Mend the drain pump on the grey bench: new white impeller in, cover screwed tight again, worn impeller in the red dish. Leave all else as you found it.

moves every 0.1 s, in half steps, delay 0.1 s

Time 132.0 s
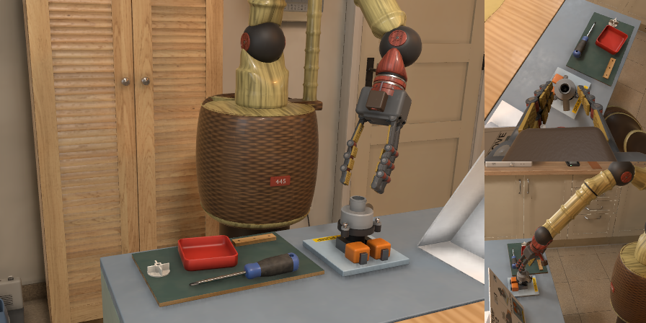C515 R561568493471588462420500560055e545439591

R491524489
R489530489
R488524491
R492510496
R496500501
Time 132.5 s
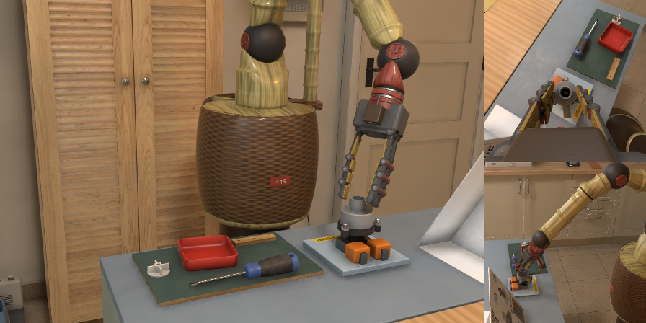C515 R559575490471588462420500560041e545443587

hold
R498498501500500500496
R498498501
hold
R497496502499500498497
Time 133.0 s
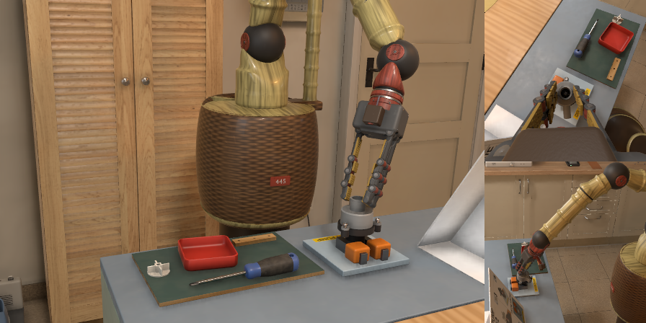C515 R559575490471588462420500560037e545443587

hold
hold
hold
R498498501500500500491
hold
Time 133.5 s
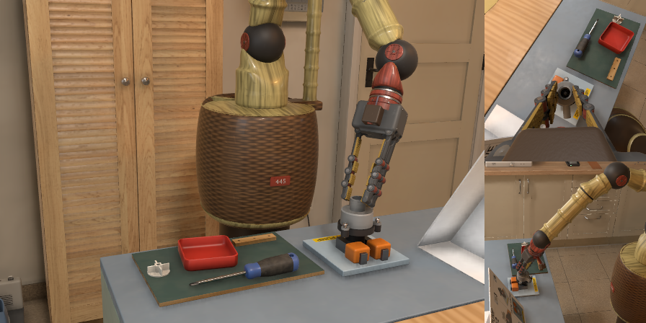C515 R559575490471588461420500560031e545443587

R498496501
hold
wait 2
R497490502
R497484502
R498480501
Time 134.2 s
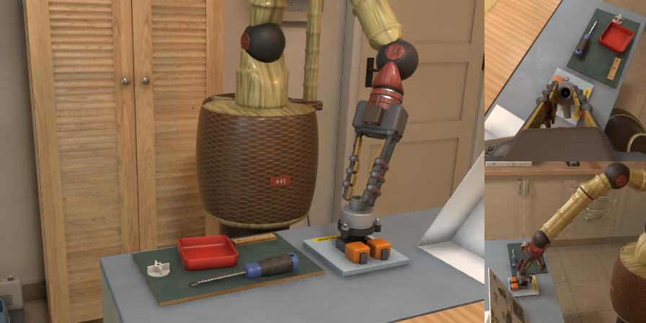C515 R559574490471588461420500560029e545442587

R497480500
R497478500
R498478501
R498484501
R497492502
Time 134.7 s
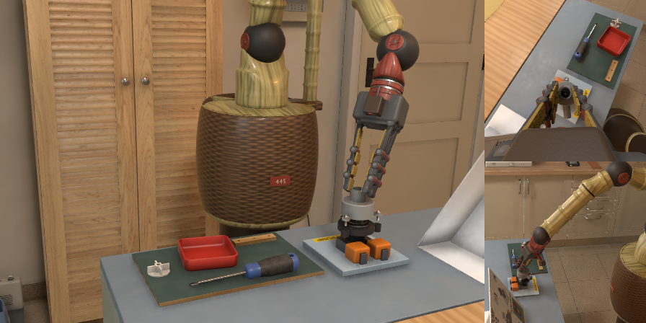C515 R559569490471588461420500560029e544440589

hold
hold
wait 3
R481482505
R461470508500498500500
R431470516502498499500
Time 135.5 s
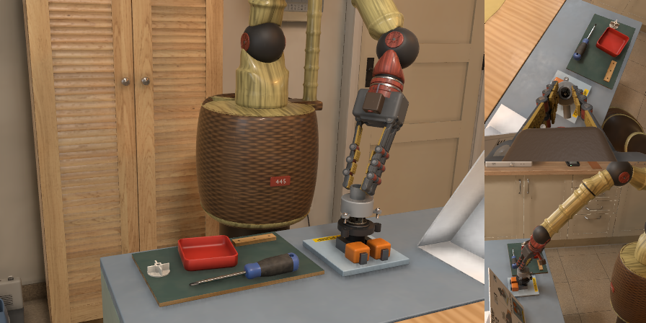C515 R557567490471587461420500560029e541438591

R406482520
R396496520
R396504520501500502500
R398510522
R402512521
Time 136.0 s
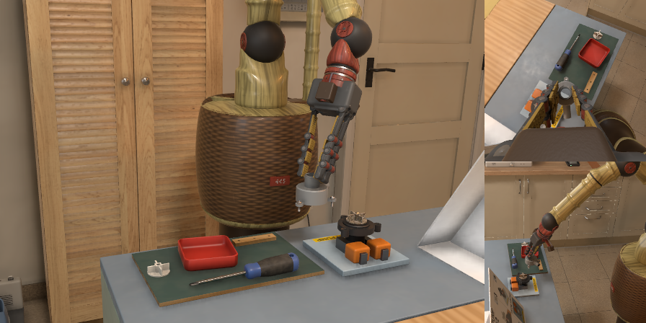C515 R531566495472588462419500559029e529433596

R409520520
R418528519
R440536514e481516482
R462542510e487522474
R482540506
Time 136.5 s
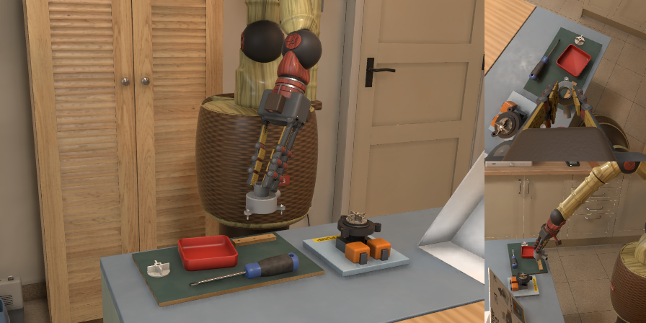C515 R510574500472588462419500559029e522435594

R494534505500500500500
R501514502
R501502504
R500496503
hold
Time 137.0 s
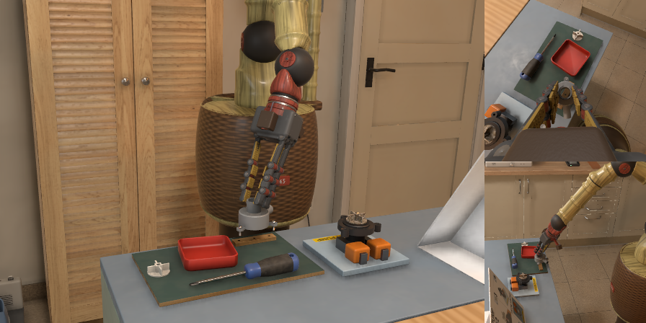C515 R509580500472588462419500559029e522439593

hold
hold
R501496502
R503496500
hold
hold
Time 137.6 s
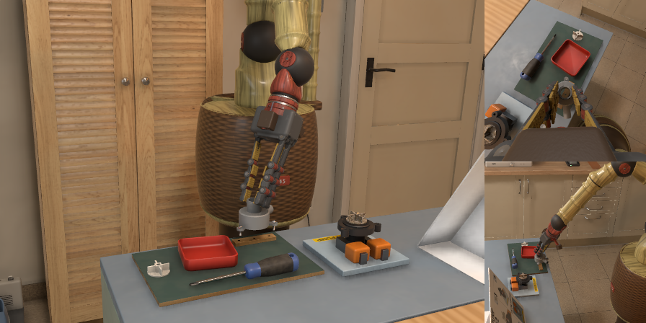C515 R509580500472588462419500559029e522439593

hold
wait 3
R500508503
R500518503502500499500
R501522502
R500520500
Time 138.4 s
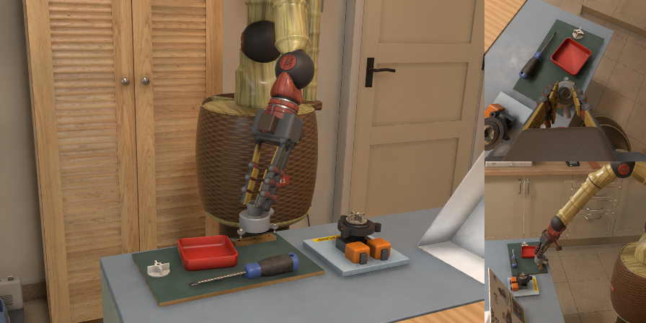C515 R509583500472589463419500559029e522441591

R498518504
R498512504
R500508503
R500510503
hold
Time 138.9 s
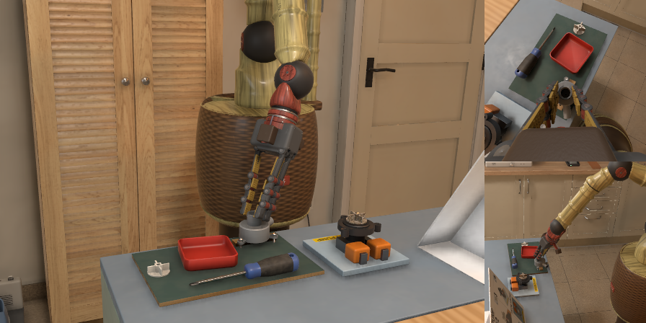C515 R509588500472589463419500559029e522444590

hold
R501502502500500500525
hold
hold
hold
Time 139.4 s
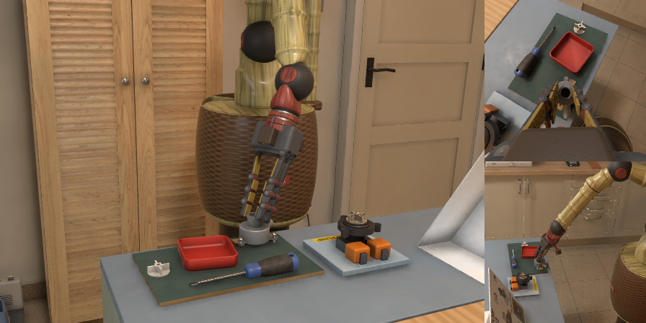C515 R510588500472588463419499559029e522444589

hold
hold
hold
hold
hold
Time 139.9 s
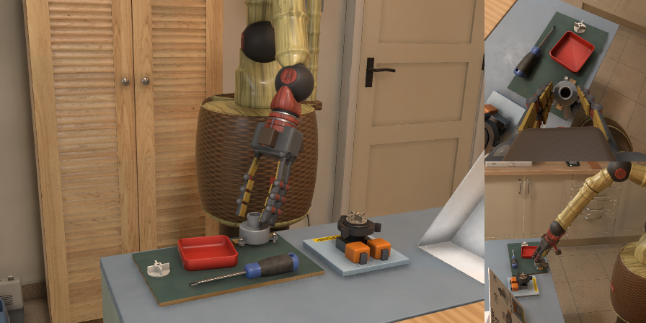C515 R510589500472588463419499559055e522445589

hold
R506474508
R517450512502498499488
R541438504508494494500
R564442491514490489500
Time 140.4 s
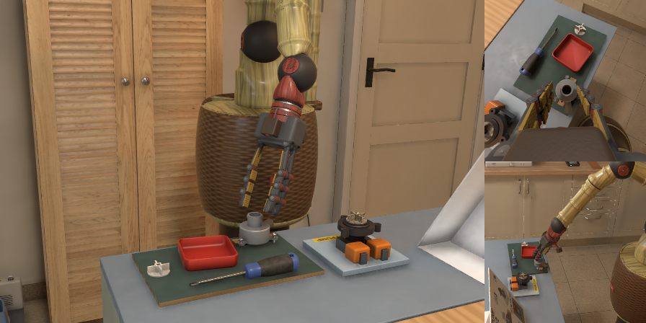C515 R514580501474590464418500557055e523437592

R588456477522486486500
R607472472529482482500
R618482469532480483500
R620488472531480481500
R611492476529482482500
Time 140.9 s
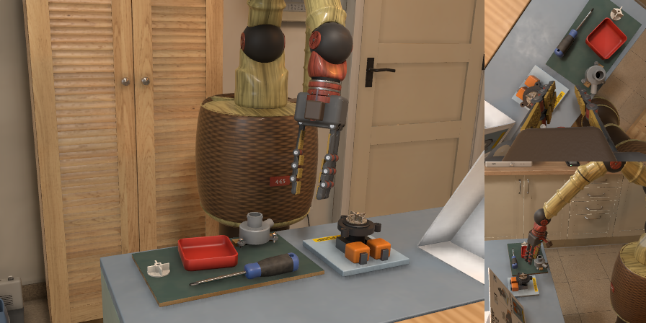C515 R542573493491599485410499544043e531433579

R594496480525484486500
R569502487519488488500
R542506492512494493500
R520502497506496495500
hold
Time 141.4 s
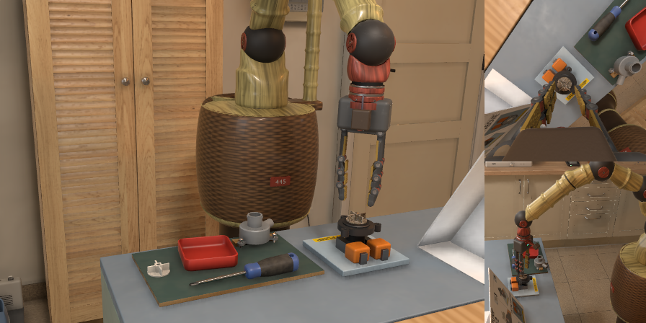C515 R559574490499600500406499535043e537440570

hold
hold
hold
hold
R497498500
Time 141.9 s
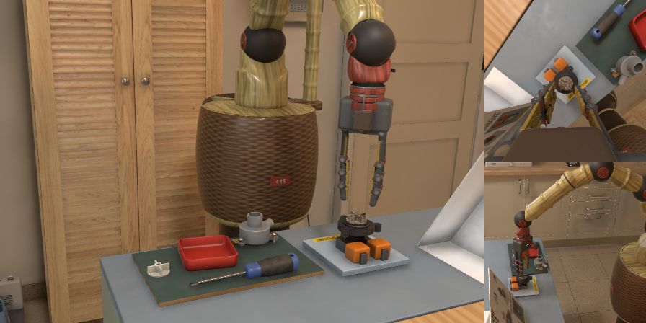C515 R559574490500600500406500535043e537441570

hold
hold
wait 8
R498496504
hold
hold
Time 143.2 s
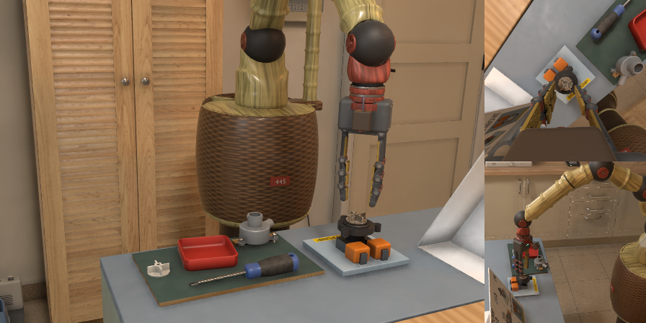C515 R559574490500600500406500535043e537440570

hold
R498518501500502500500
R500536500
R498540501
R497528500
R497514502
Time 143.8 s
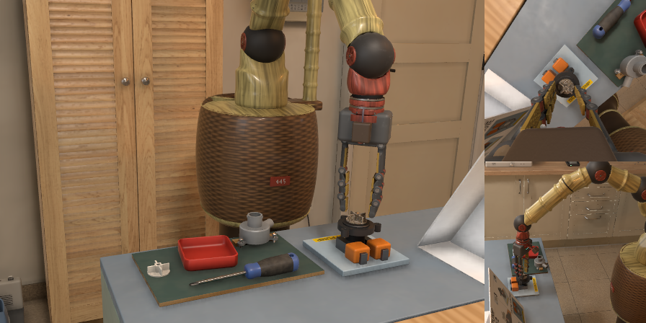C515 R559581489500600501407500536043e538444567

hold
hold
R500496503500500500477
hold
R498498501
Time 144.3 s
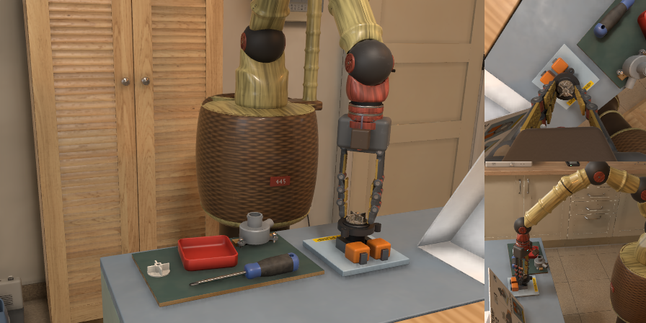C515 R559583490500600500407500536043e538445567

hold
hold
hold
hold
hold
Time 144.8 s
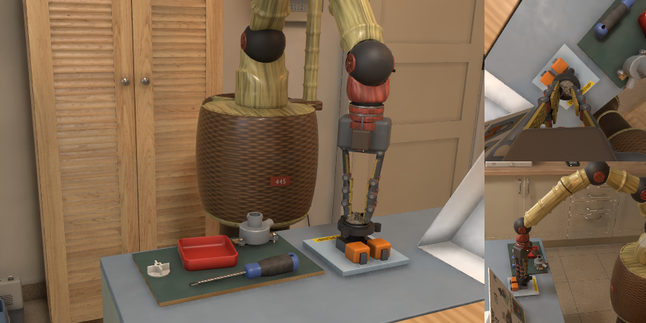C515 R559583490500600500407500536025e538445567

hold
hold
R497484502
R497474502
R491464502
R482462499498500501500
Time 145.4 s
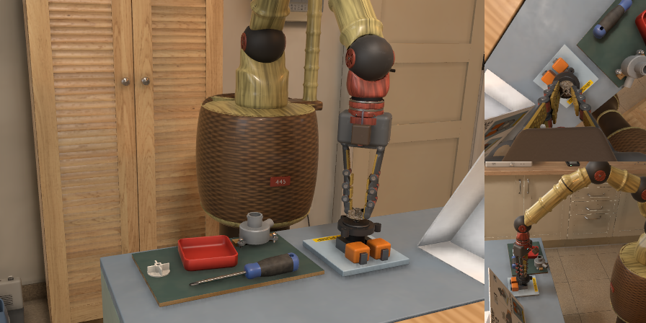C515 R559579490501600501407500536025e537443568

R451466493494500499500
R425472488492500499500
R396488485486502498500
R383502480479502499500
R378510481480500500500
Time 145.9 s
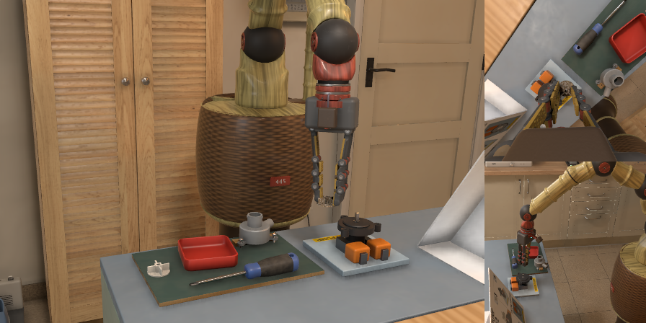C515 R537575486502599489407505536025e526437572

R381512481487500503500
R384514482497500505500
R384518484507500505500
R385520483515500503500
R389522485521500501500
